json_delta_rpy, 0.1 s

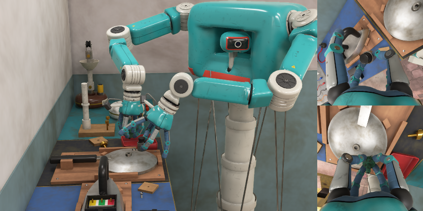R 484 -132 105, 9 -1 -100, -91 -42 -8, 21, tips 0 -20 121, 15 0 122, 0 14 121, -18 0 122. L 594 67 155, 41 -34 -85, -61 -79 2, 22, tips 0 16 123, 75 0 122, 0 -19 123, -75 0 122. Base. Camera 1342 927 617, -66 -70 -29, -73 69 0

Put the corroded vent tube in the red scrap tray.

{"right": {"position": {"x": -17.5, "y": -15.5, "z": -1.1}, "rotation": {"roll": -0.3, "pitch": -3.1, "yaw": 0.0}, "grip": 0.05, "ring": {"ring_x": 1.1, "ring_y": 0.0, "ring_z": -1.2}}, "left": {"grip": 0.06}}
